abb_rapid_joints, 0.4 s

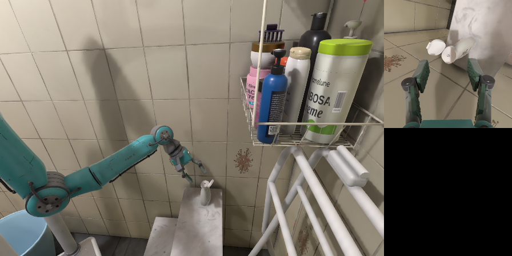R joints 2 4 99 -22 -79 -63, 854 -109 669, 38 -39 -84, -77 38 -52, 60. Camera 470 -626 1259, 51 71 -49, 79 -61 -6
MoveAbsJ [2.3,3.8,99.1,-22.5,-78.6,-63.4], vmax, fine, tool0;
g_MoveTo 60.0;

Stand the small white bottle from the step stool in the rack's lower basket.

MoveAbsJ [-0.8,4.9,96.8,-28.8,-78.7,-108.1], vmax, fine, tool0;
